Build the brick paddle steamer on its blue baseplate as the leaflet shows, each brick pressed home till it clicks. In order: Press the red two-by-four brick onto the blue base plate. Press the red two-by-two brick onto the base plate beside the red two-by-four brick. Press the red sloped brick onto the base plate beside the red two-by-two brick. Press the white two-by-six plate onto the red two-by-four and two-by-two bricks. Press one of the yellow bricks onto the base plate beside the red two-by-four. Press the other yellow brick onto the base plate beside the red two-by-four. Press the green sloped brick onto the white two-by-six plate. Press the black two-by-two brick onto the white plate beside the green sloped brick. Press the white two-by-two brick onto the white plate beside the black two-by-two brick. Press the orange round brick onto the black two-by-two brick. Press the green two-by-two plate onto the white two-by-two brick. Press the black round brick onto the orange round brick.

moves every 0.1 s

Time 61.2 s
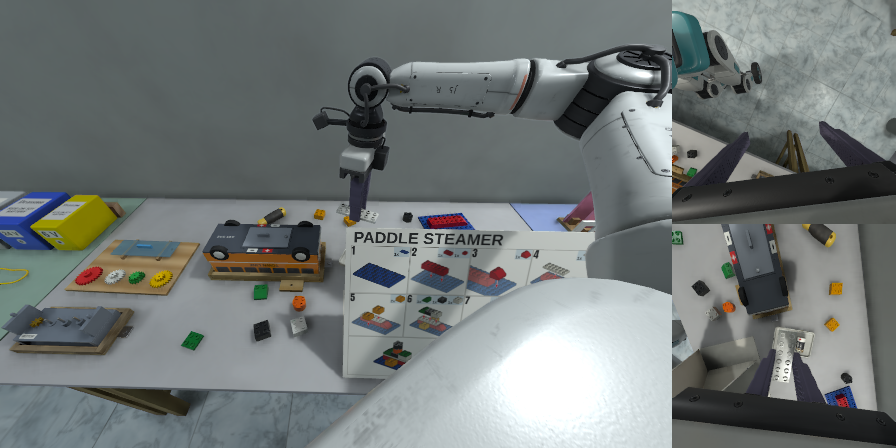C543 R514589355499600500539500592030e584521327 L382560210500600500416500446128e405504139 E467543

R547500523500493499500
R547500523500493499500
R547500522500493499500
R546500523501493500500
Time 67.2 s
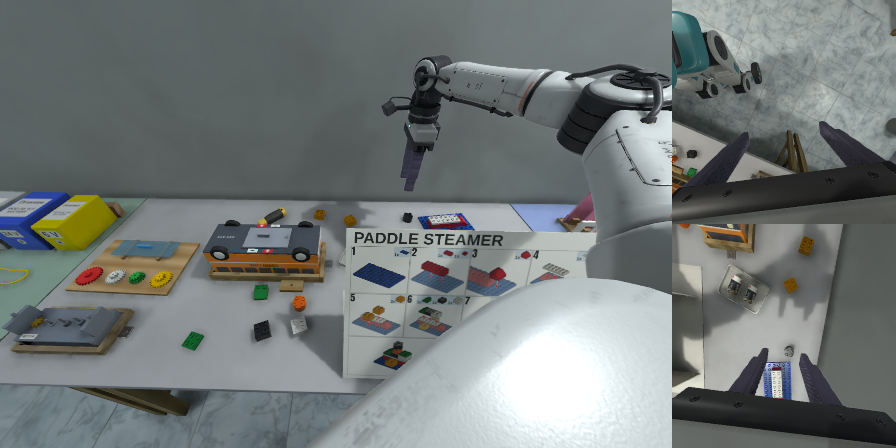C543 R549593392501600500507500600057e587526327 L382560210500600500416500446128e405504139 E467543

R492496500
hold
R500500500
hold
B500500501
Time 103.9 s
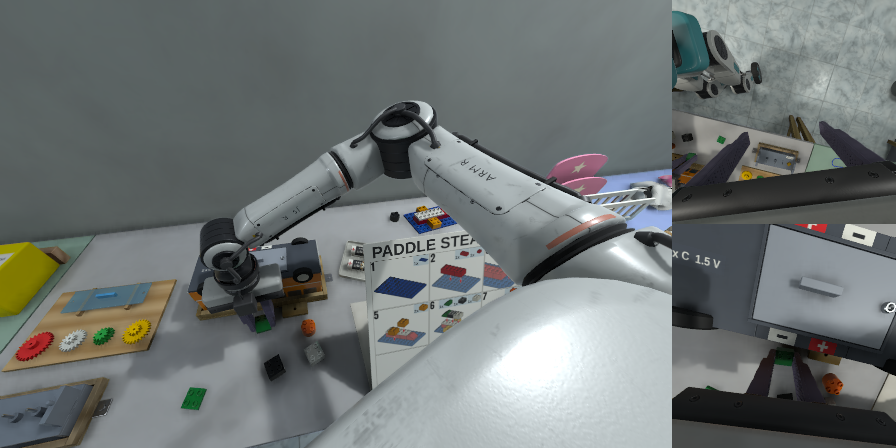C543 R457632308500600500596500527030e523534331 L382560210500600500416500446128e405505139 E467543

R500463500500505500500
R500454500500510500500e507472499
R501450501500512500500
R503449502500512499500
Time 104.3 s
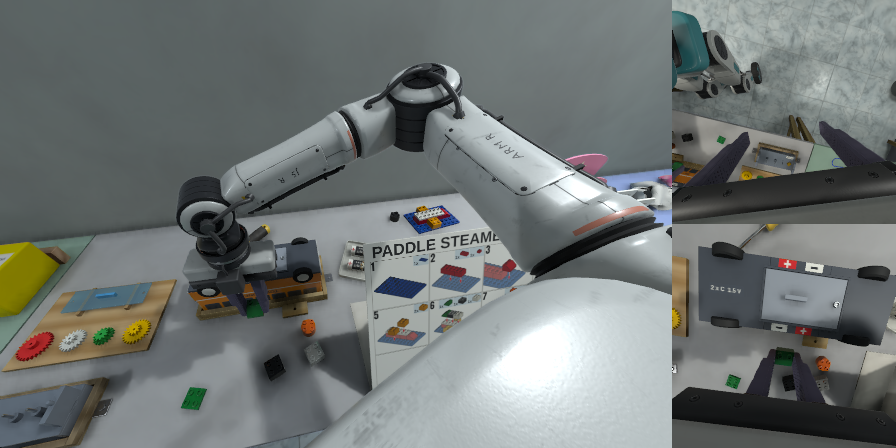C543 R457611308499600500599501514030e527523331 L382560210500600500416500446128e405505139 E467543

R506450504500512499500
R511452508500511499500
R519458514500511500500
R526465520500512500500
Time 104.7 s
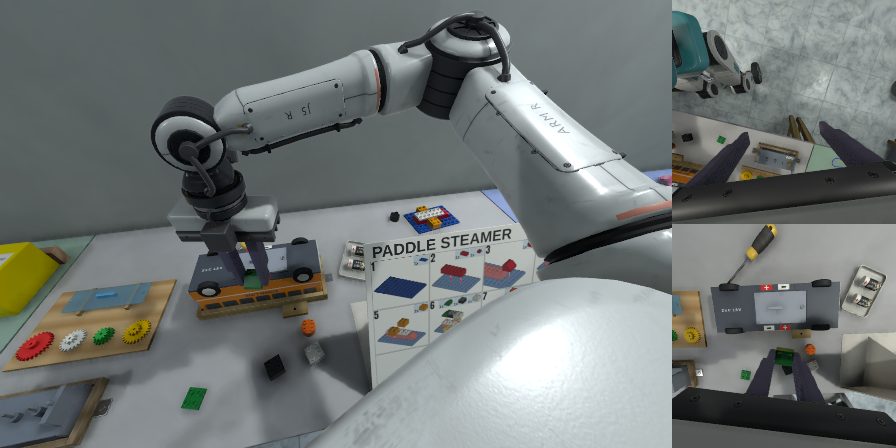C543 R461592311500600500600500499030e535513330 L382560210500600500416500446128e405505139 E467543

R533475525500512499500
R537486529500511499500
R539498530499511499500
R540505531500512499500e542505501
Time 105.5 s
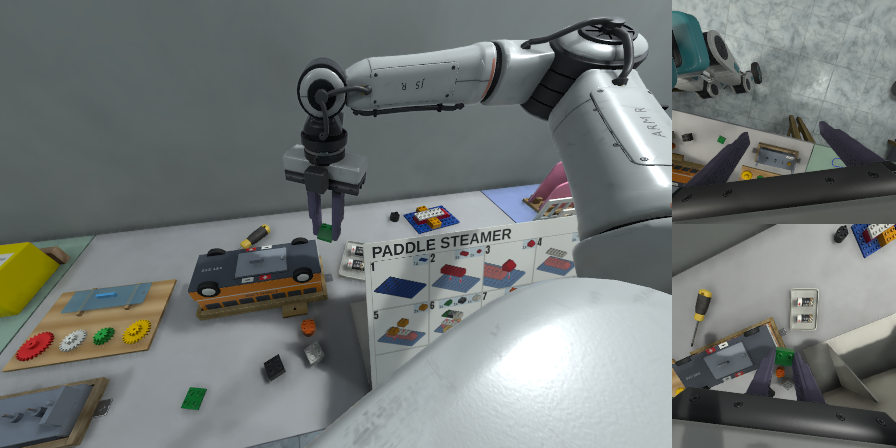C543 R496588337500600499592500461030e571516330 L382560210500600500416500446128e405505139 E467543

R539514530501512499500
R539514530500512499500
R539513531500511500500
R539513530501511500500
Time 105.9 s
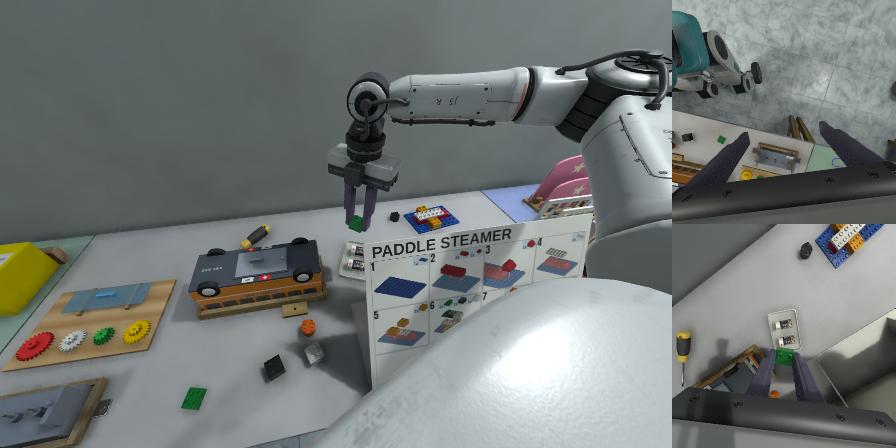C543 R514594350500600499584500445030e585522327 L382560210500600500416500446128e405505139 E467543

R539513530501512499500
R539513530500512499500
R539514530500511500500e515507492
R539514530501511500500
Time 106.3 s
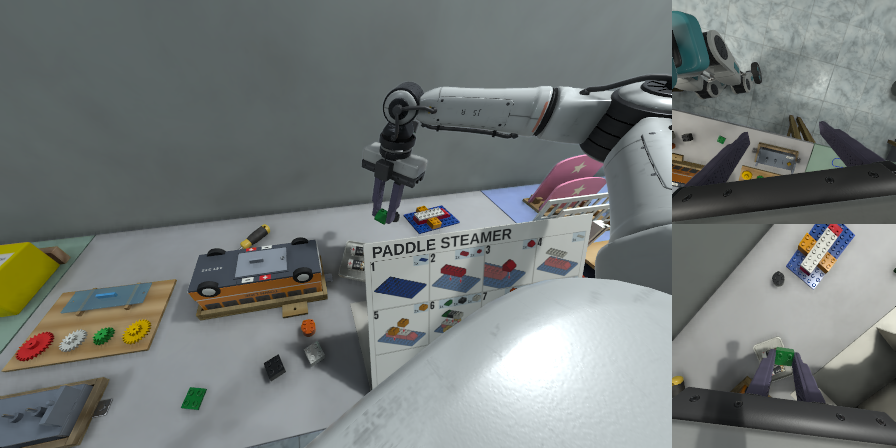C543 R531600364500600499573500431030e594527323 L382560210500600500416500446128e405505139 E467543

R539513530501512500500
R539514530501512499500
R538514530501512499500
R538515530500512500500
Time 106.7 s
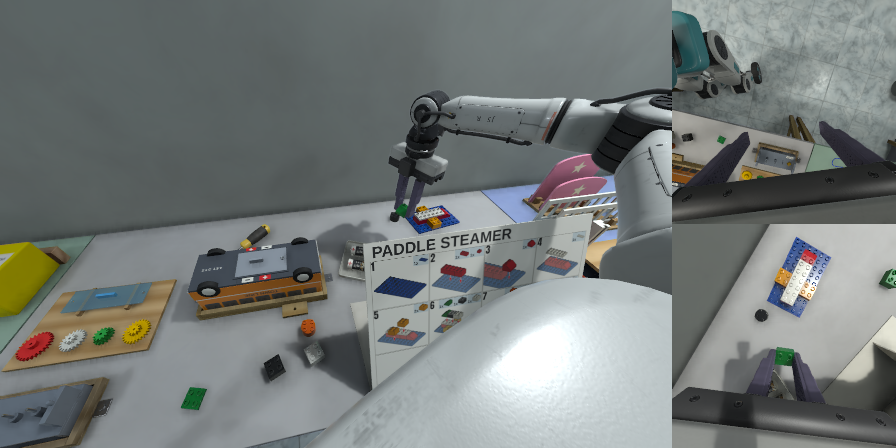C543 R549606377500600500559500419030e597531320 L382560210500600500416500446128e405505139 E467543

R538516530500511500500
R537518529501511499500
R532520526501511499500e492502505
R527521521501511500500
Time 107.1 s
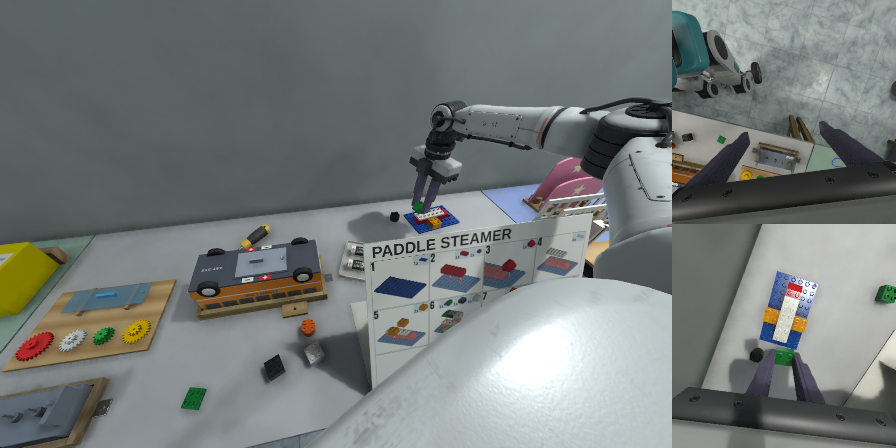C543 R565615389500600499543499410030e595533322 L382560210500600500416500446128e405505139 E467543

R517519514501510500500
R509515507501509499500
R503507503
R500502500500501500500
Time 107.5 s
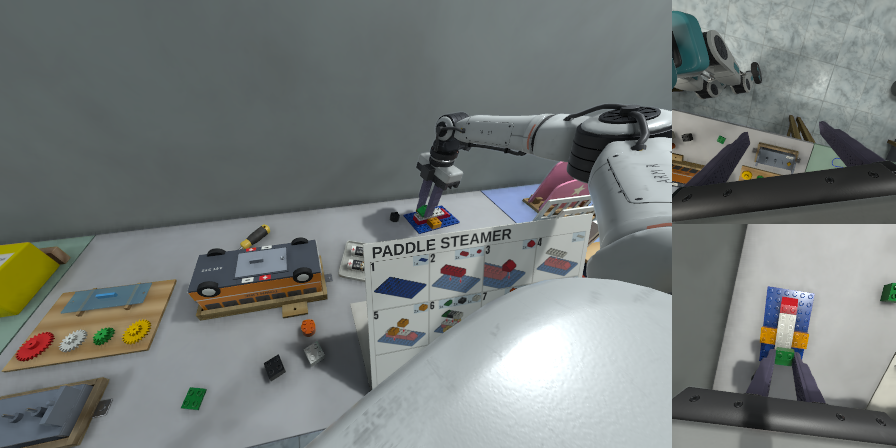C543 R570621393500600500532500405030e593535324 L382560210500600500416500446128e405505139 E467543

hold
hold
R498502502
R497505503
R498506502
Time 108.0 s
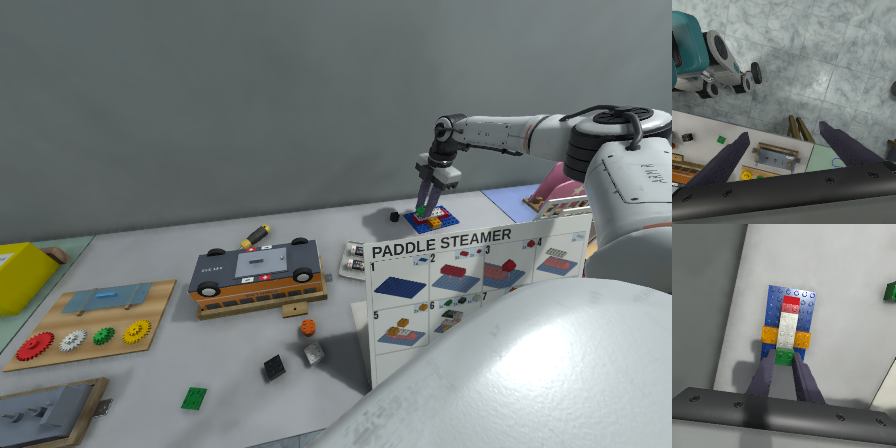C543 R569622394500600500532500405030e591535325 L382560210500600500416500446128e405505139 E467543

R500506500
hold
hold
hold
R500505500
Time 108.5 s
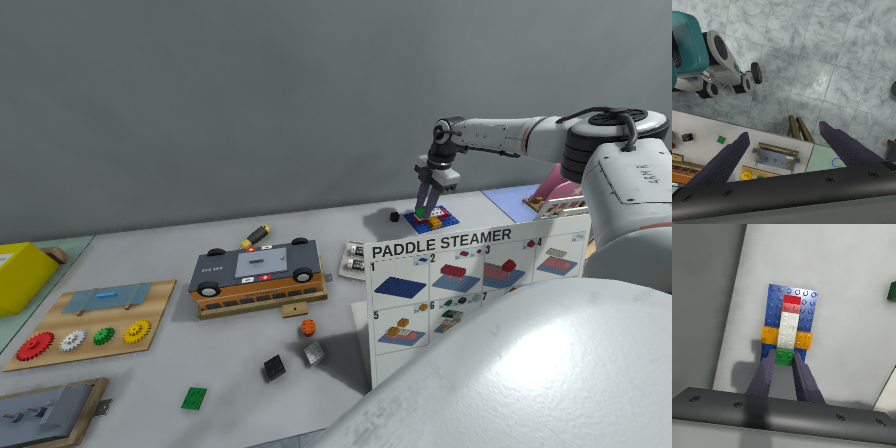C543 R569623394500600500532500405030e591536325 L382560210500600500416500446128e405505139 E467543

R500510500
R500513500
R500514500
R500515500
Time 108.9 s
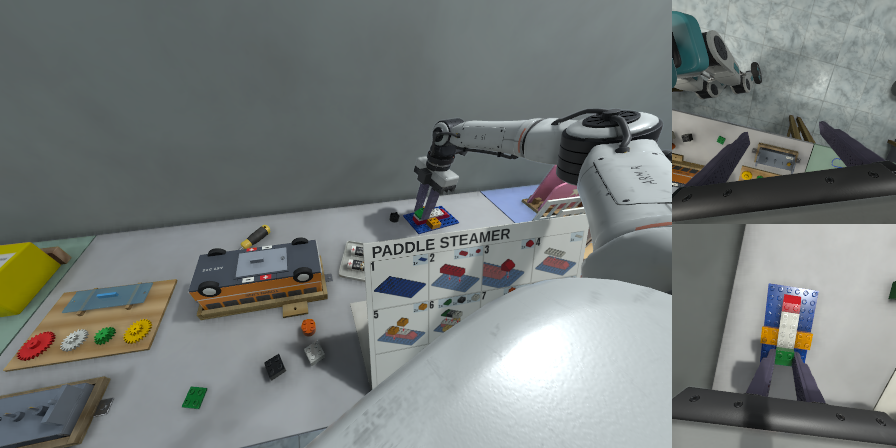C543 R569624395500600500532500405030e590536327 L382561210500600500416500446128e405505140 E467543

R500514500
R500508500
R500503500
R500502500
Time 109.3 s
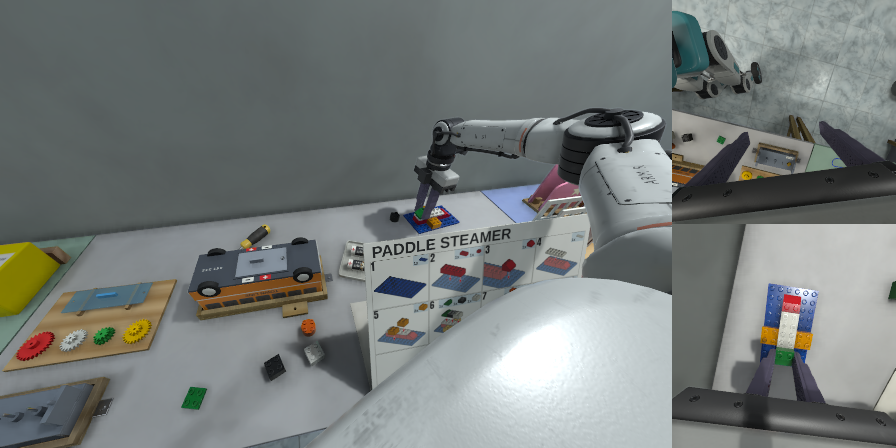C543 R569624394500600500532500405030e591536325 L382560210500600500416500446128e405505140 E467543

hold
hold
R500501500500500500518
R500500500
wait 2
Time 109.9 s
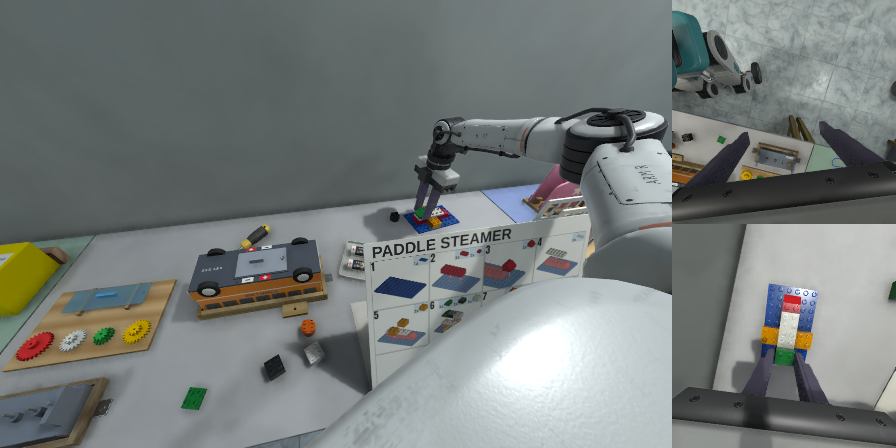C543 R569624394500600500532500405047e591536325 L382560210500600500416500446128e405505139 E467543

hold
R500500500
hold
hold
hold
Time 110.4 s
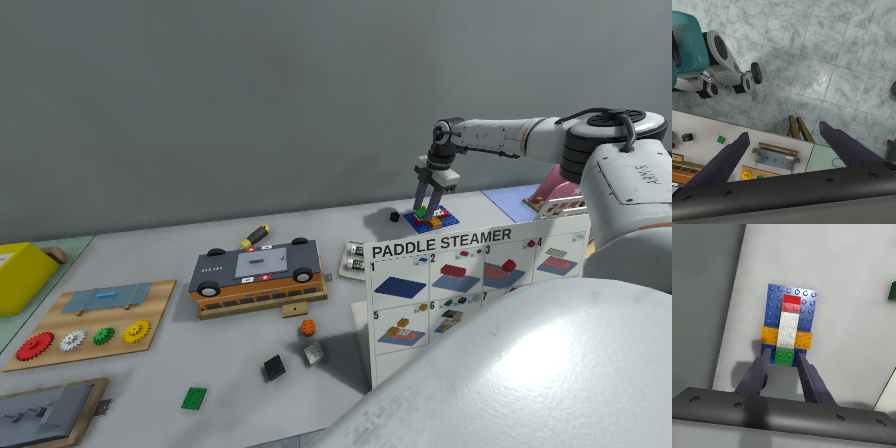C543 R569624394500600500532500405048e591536325 L382560210500600500416500446128e405505139 E467543

R500489500500500500510
R497477498500499500500
R485471490500494500500
R472471481500488499500
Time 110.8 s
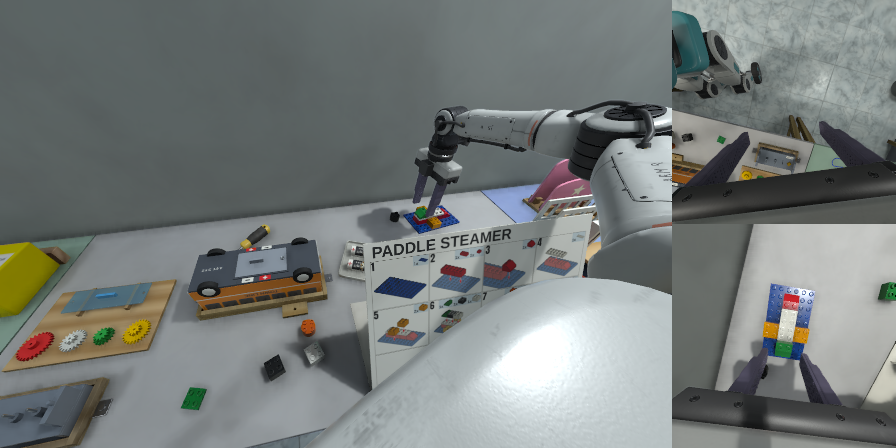C543 R566616392500600500536500407058e593533324 L382560210500600500416500446128e405505139 E467543

R463475475500485499500
R459482472500485500500e503491497
R457486471499485500500
R456488470499485500500
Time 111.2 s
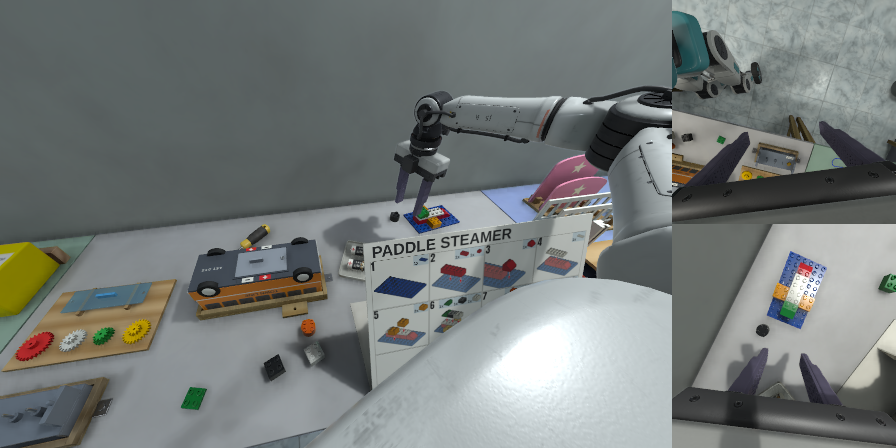C543 R551607382501600501554500416058e595529322 L382560210500600500416500446128e405505139 E467543

R456490470499485501500
R456490470499485501500
R456490469499485500500
R457490468500485500500e483489508
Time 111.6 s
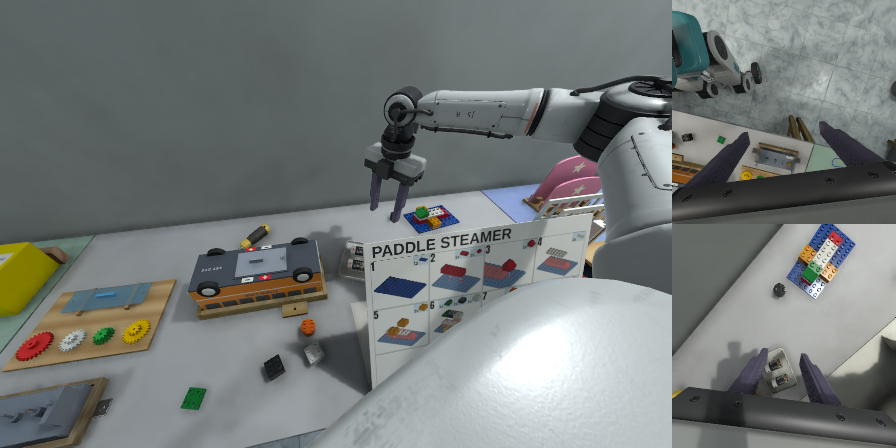C543 R529602367501600501574500433058e590527325 L382560210500600500416500446128e405505139 E467543

R459491466499486501500e483488507
R461491465499486501500
R462490463499485500500
R463490462500485500500
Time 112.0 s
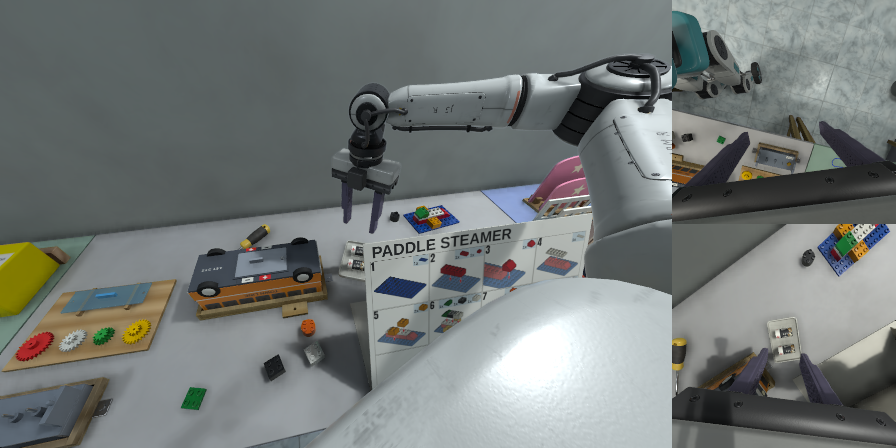C543 R511597351501600501587500451058e582522328 L382560210500600500416500446128e405505139 E467543

R465490461500485501500
R467490459499485501500
R468490458499485500500e472487505
R469491457499485500500e469484503
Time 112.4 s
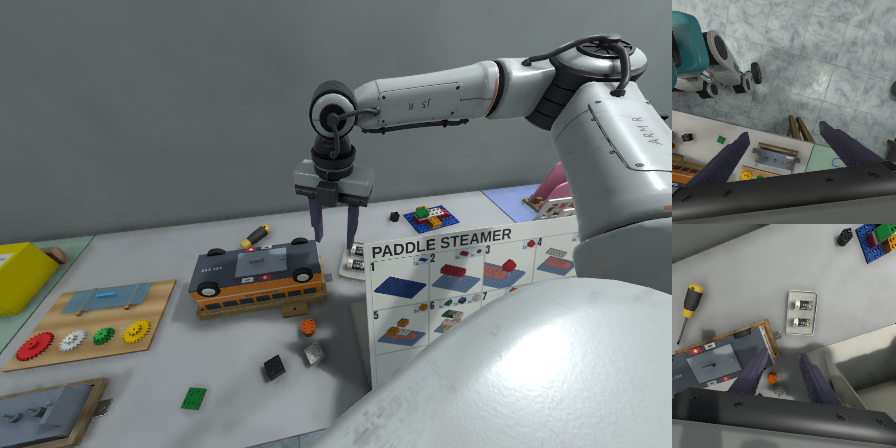C543 R496593333501600501596500473058e570517331 L382560210500600500416500446128e405505139 E467543

R471491456499485500500e469486502
R472490455499485500500
R473492454499486501500
R474496454500486501500
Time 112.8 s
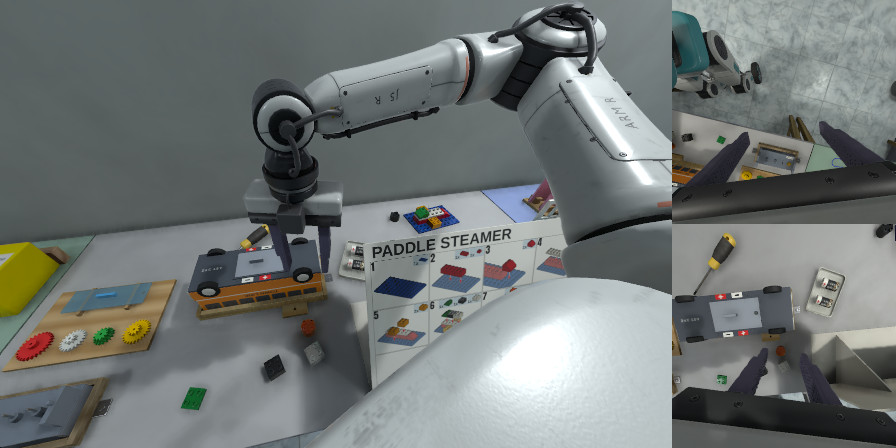C543 R485589316501600501600499493058e555512331 L382560210500600500416500446128e405505139 E467543

R474503454500485500500
R474512455499485500500
R477523460499485500500
R481533466499485501500
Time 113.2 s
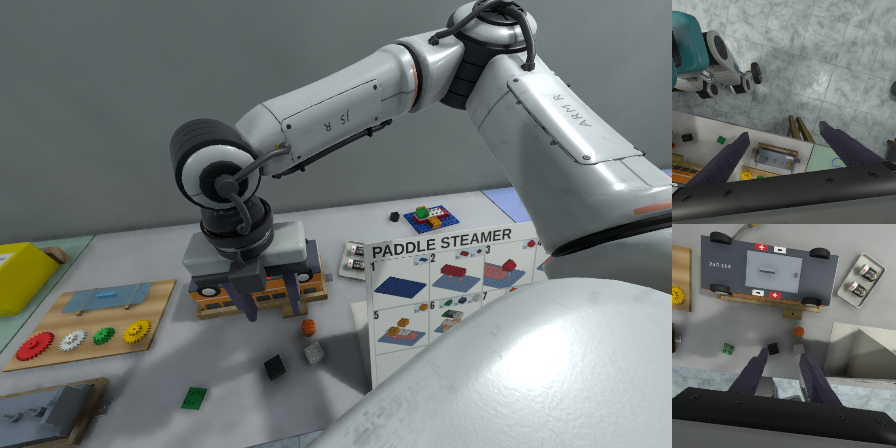C543 R472594294501600501598499518058e536512330 L382560210500600500416500446128e405505139 E467543

R485542475499485501500
R490548483499485501500e474522498
R495547491500485501500
R498542496500486500500
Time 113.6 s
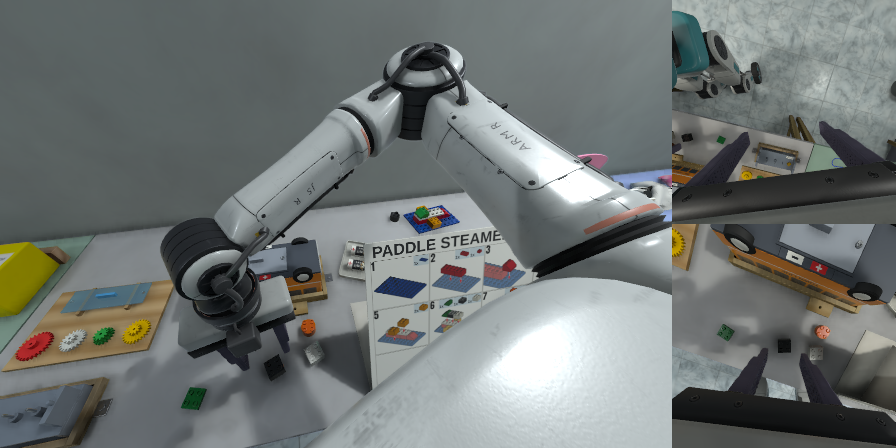C543 R468614286501600501591499541058e523521329 L382560210500600500416500446128e405505139 E467543

R499531498500488500500
R499520500500490501500
R500510500500494501500
hold
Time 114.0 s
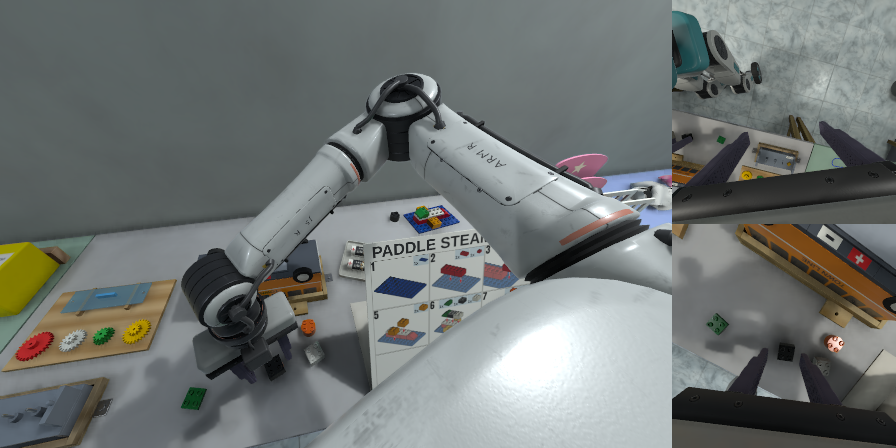C543 R467624285500600501584500554058e520527329 L382560210500600500416500446128e405505139 E467543

hold
hold
R501508502499501500500
R503516503
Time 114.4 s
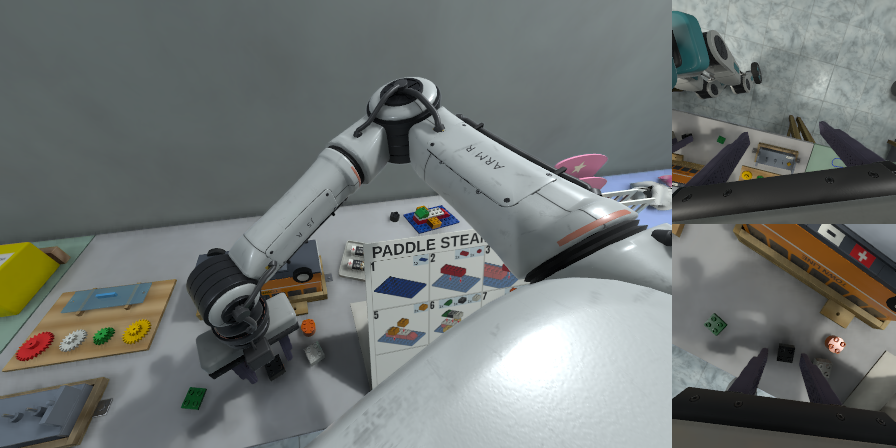C543 R467625285500600500585500553058e521528329 L382560210500600500416500446128e405505139 E467543

R503518502500501500500
R501516501
R500510500
hold
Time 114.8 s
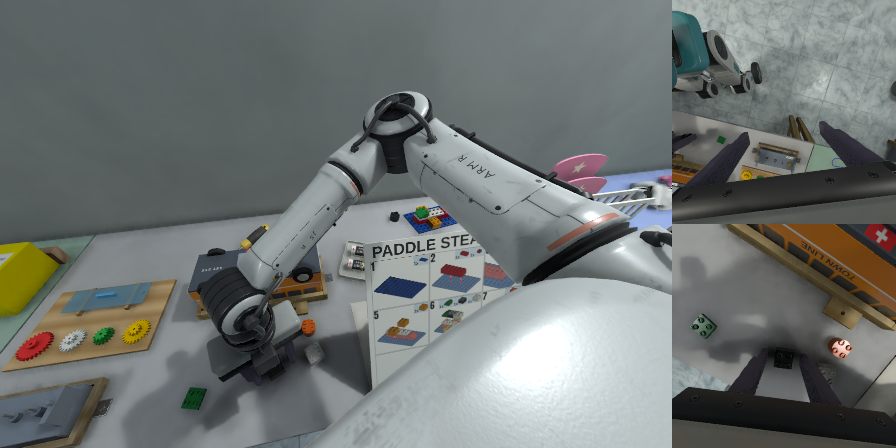C543 R468632286500600500585500553058e520532329 L382560210500600500416500446128e405505139 E467543

hold
R500500500500500500460
R499500500500500500460
R500500500500500500460
R500500500500500500460
R500500500500500500469
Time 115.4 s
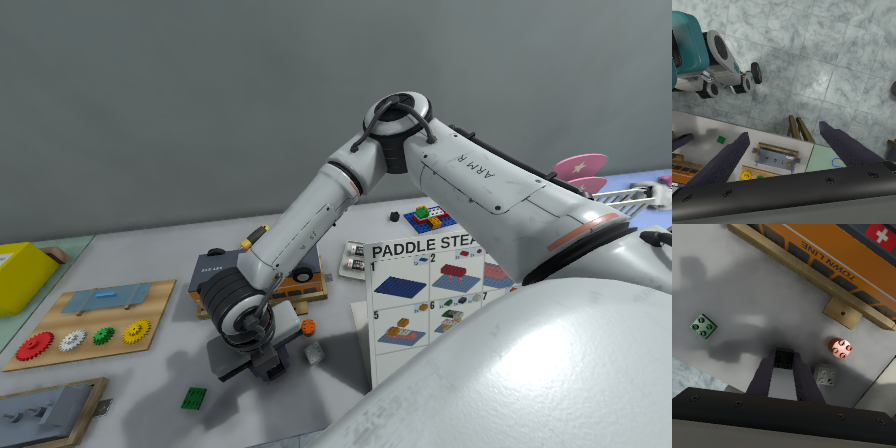C543 R468632286500600500585500553031e520532329 L382560210500600500416500446128e405505139 E467543

hold
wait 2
R500488500
R500475500500499500500
R500463501500496500500
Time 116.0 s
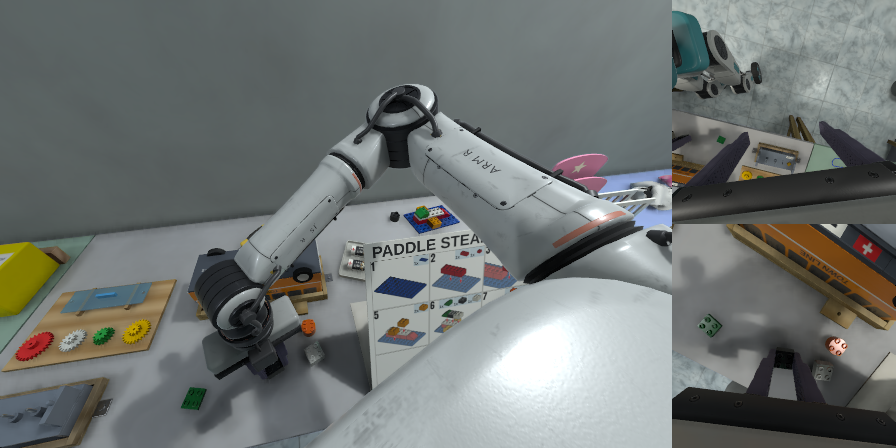C543 R468627286500600500585500553030e521529329 L382560210500600500416500446128e405505139 E467543

R501453501500492500500
R504449503500490500500e515470499
R507450507500489499500e520471500
R512452513500489499500
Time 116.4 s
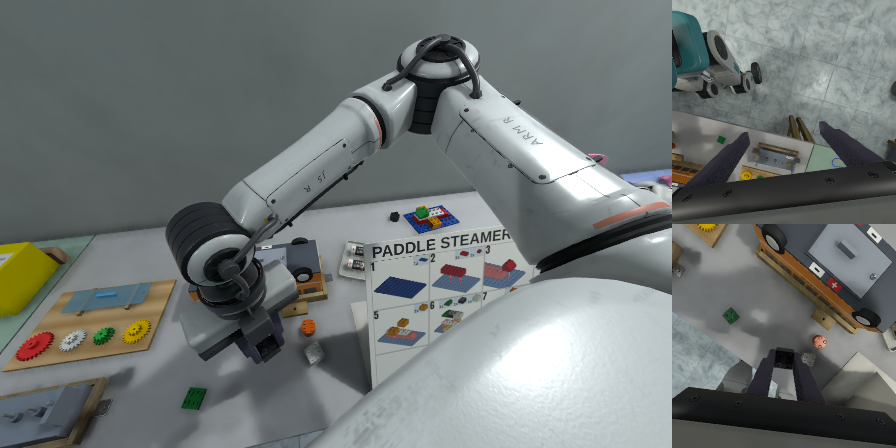C543 R469608287499600500578500563030e529517330 L382560210500600500416500446128e405505139 E467543

R518457519500490499500
R526466526500490499500
R531475531500490499500
R534486535500490500500
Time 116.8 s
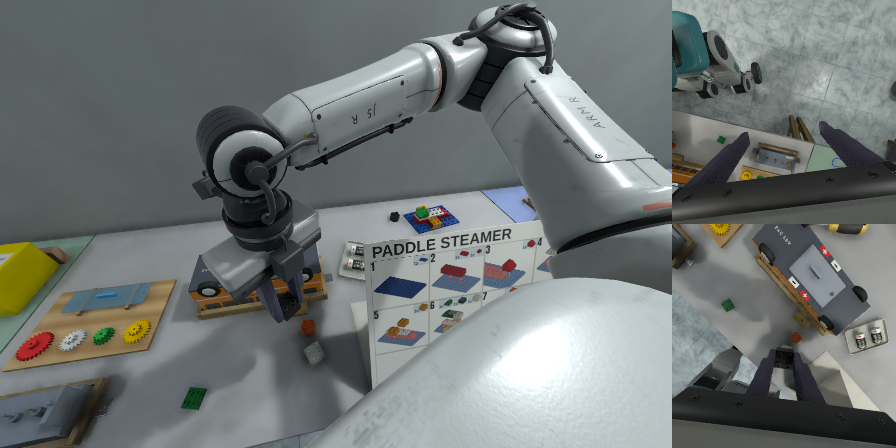C543 R480589298500600500565500576030e547512332 L382560210500600500416500446128e405505139 E467543

R536494537500489500500
R537502537500489499500
R536506537500490499500e545512495
R535508537501490499500
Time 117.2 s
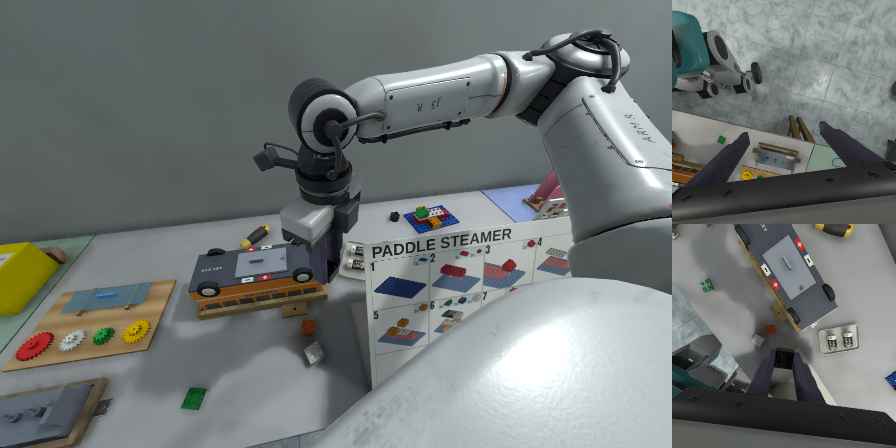C543 R494588313499600499553501585030e570518331 L382560210500600500416500446128e405505139 E467543

R536509537501489499500
R537510537501489499500
R536509538501490500500
R536509537500490500500
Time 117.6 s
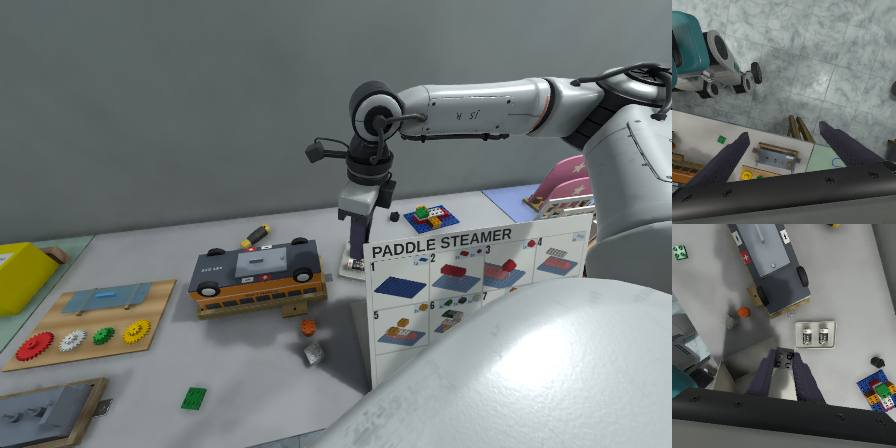C543 R513593331500600500538500593030e588525326 L382560210500600500416500446128e405505139 E467543

R536509537500489499500
R536509537501489499500
R535509537501490500500e519506487
R535509537501490500500
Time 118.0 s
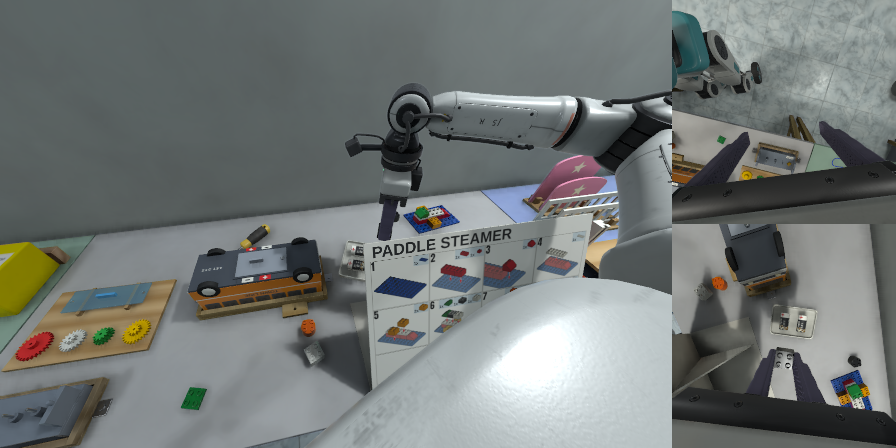C543 R529597347500600499522501597030e599530320 L382560210500600500416500446128e405505139 E467543

R536508537501489500500
R537509537501489499500
R536509537500489499500
R535508537500489500500
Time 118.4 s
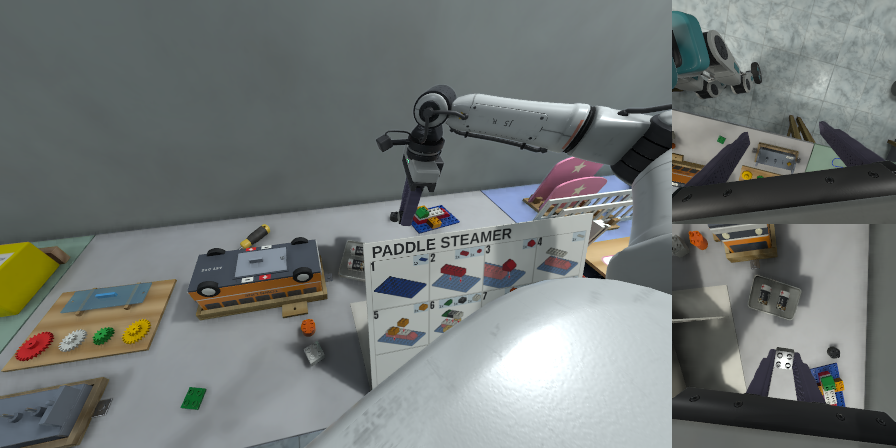C543 R545601364500600499506501600030e603533316 L382560210500600500416500446128e405505139 E467543

R535509537501489500500
R536510537502490499500
R536511537501490499500
R534512537501489500500e490498508
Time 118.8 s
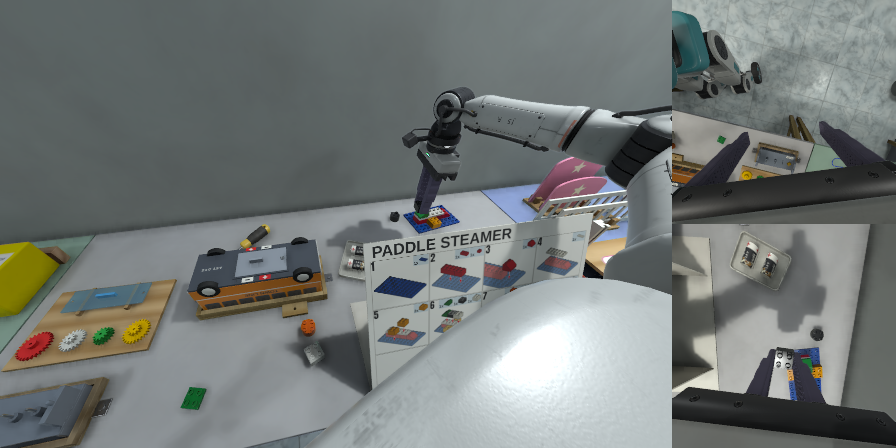C543 R561605380500600499490501600030e602534317 L382560210500600500416500446128e405505139 E467543

R533514536501489500500
R530516532501489500500
R526518527501489499500
R516517519501491499500
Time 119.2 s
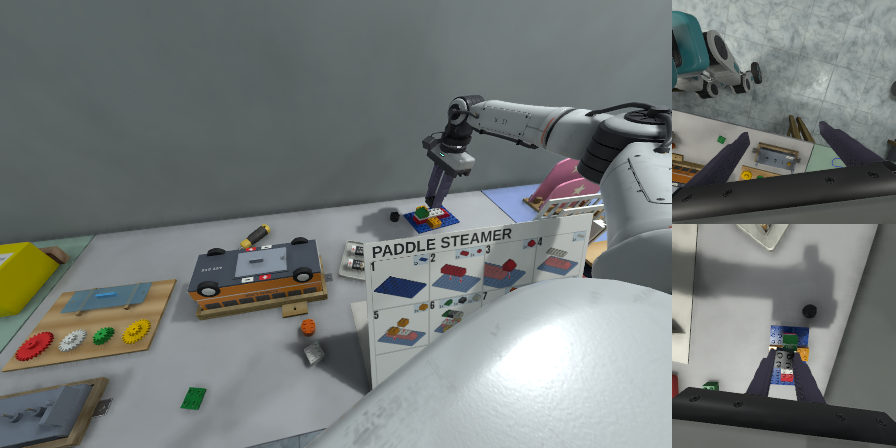C543 R575612394500600499474501597030e595535323 L382560210500600500416500446128e405505139 E467543

R507514509501493500500
R502508504501495500500
hold
hold
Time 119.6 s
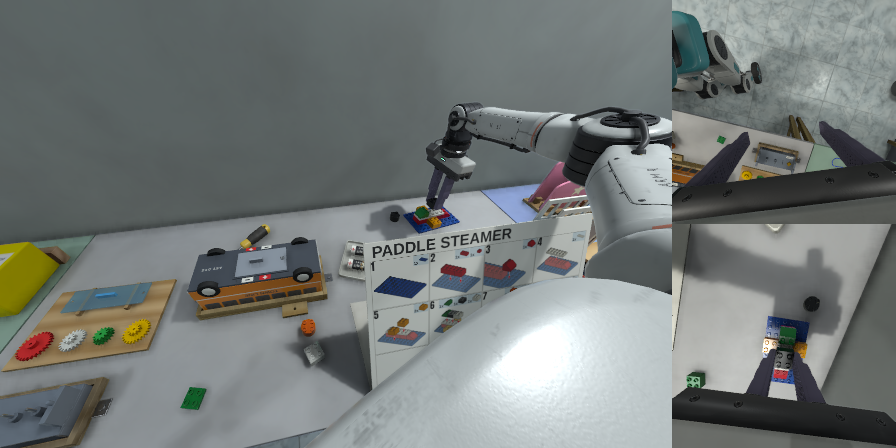C543 R577616397500600500467500594030e593536324 L382560210500600500416500446128e405505139 E467543

hold
hold
R500506500500501500500
R500512501
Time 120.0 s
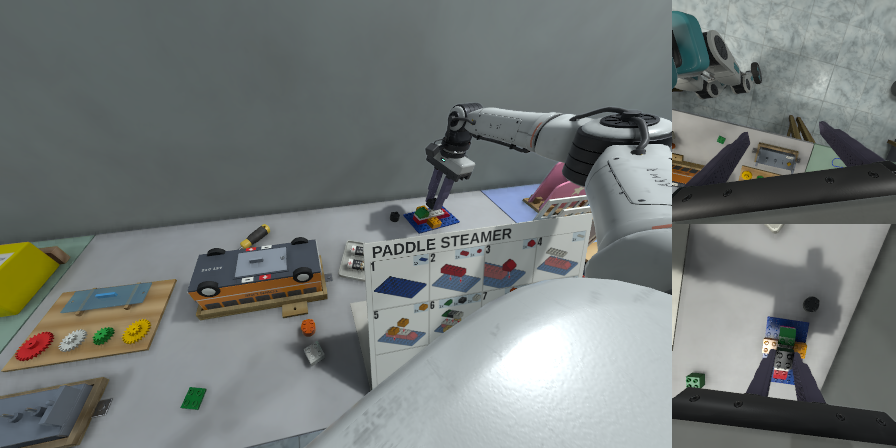C543 R577616397500600500467500595030e593537324 L382560210500600500416500446128e405505139 E467543

R500514500
R499511500
R498507499500500499500
R498504499
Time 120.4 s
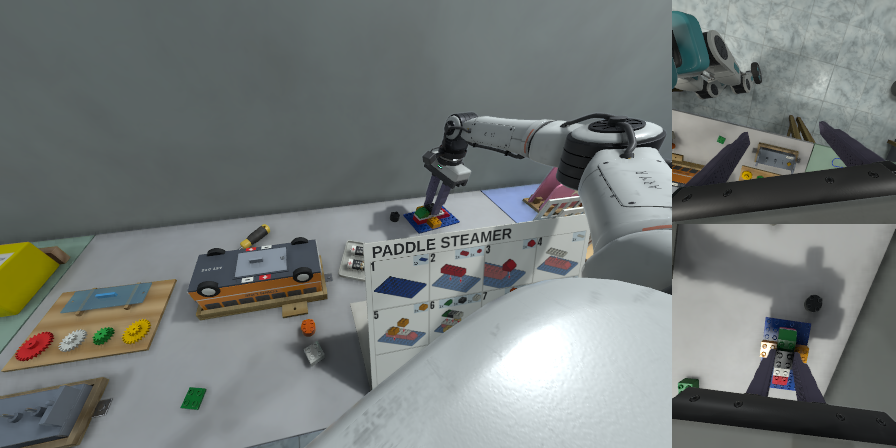C543 R577622397500600500468500595030e592538325 L382560210500600500416500446128e405505139 E467543

R499504500
R500504500
hold
R500502500
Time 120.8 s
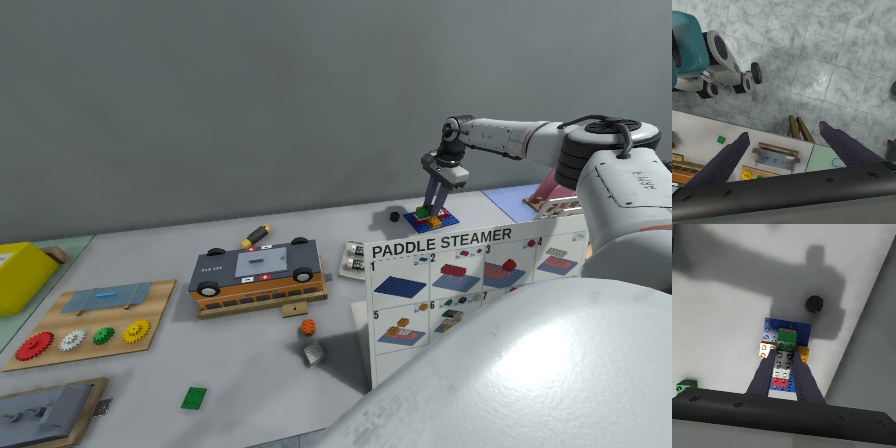C543 R577623397501600500468500595030e591539325 L382560210500600500416500446128e405505140 E467543

hold
hold
R500506500
R500510500
R500512500
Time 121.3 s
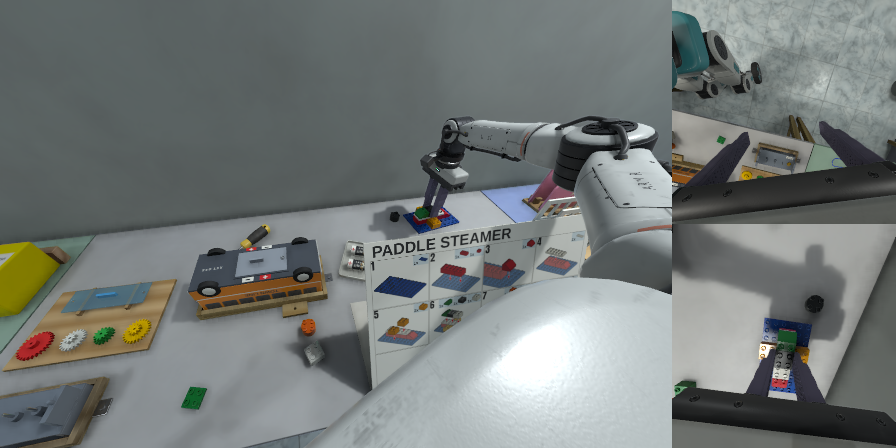C543 R577624397500600500468500595030e591539326 L382560210500600500416500446128e405505140 E467543

R500514500
R500515500
R500514500
R500509500
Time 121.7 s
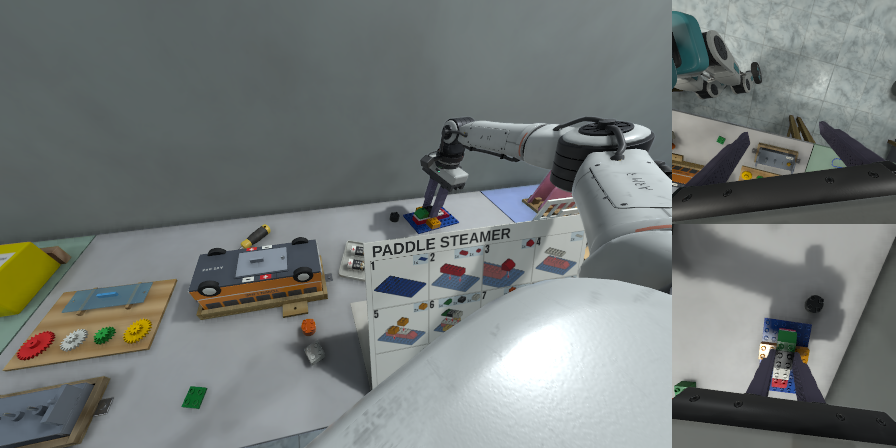C543 R577624397500600500468500595030e591540326 L382560210500600500416500446128e405505140 E467543

R500503500
R500502500
hold
hold
R500501500500500500517
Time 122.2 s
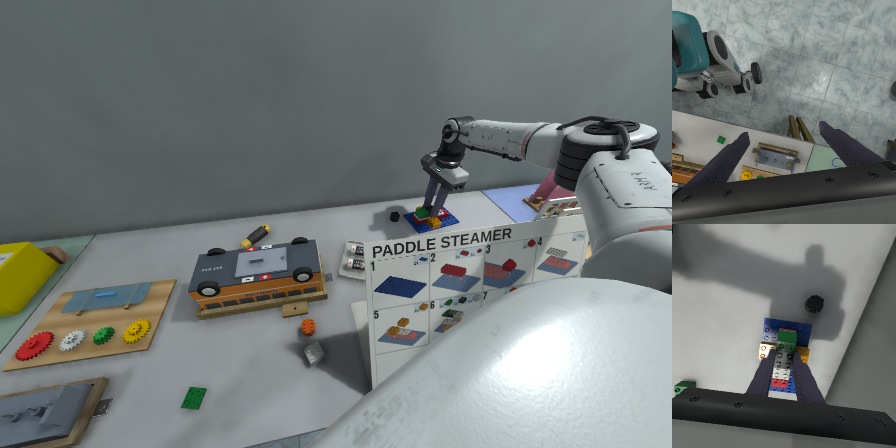C543 R577624397500600500468500595030e591539325 L382560210500600500416500446128e405505140 E467543

R500500500
hold
hold
hold
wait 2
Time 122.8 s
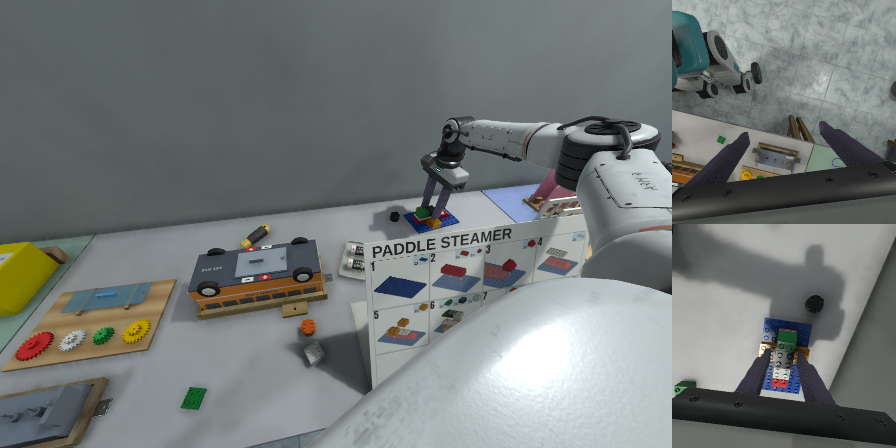C543 R577624397500600500468500595047e591539325 L382560210500600500416500446128e405505139 E467543

R500488500500500500510
R497476498500501500500
R486470490499505500500
R473469482499509500500
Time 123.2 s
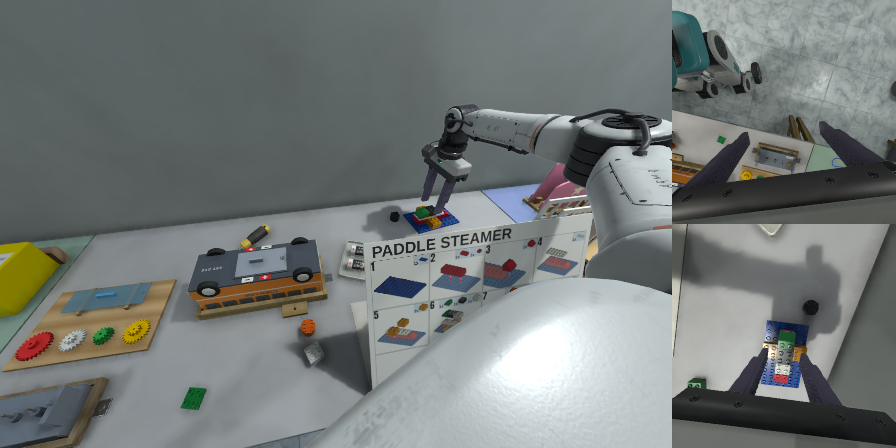C543 R574615395500600500471500596057e594536323 L382560210500600500416500446128e405505139 E467543

R465473475500511500500e512487491
R461479472500511500500
R459483471499511500500
R458485470499511501500
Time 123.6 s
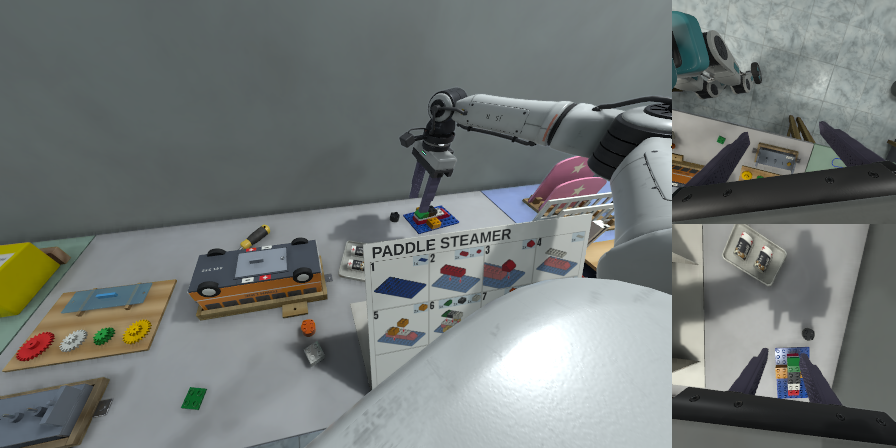C543 R557605383501600500487500599057e598532321 L382560210500600500416500446128e405505139 E467543

R458486470500511501500
R459487469499511500500
R459487468499511500500
R460487467499511501500
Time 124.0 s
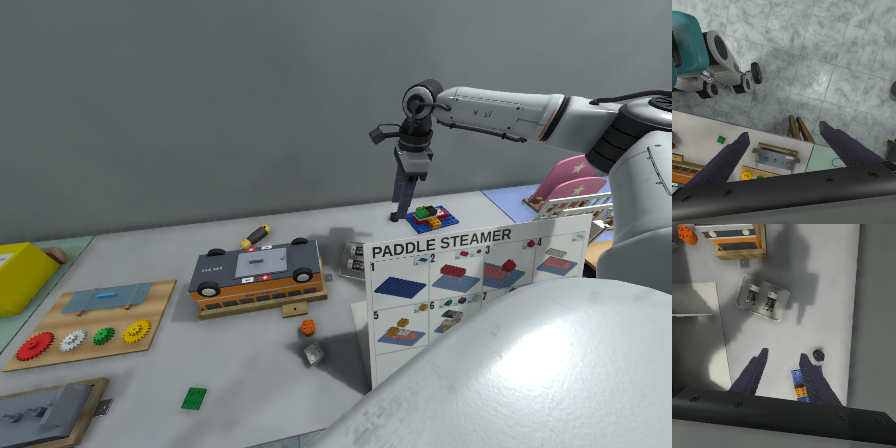C543 R539599369501600500504500600057e596531321 L382560210500600500416500446128e405505139 E467543

R461486466499511501500e491492505
R463486464499511500500e488488506
R465487462499511500500
R466487461499511501500
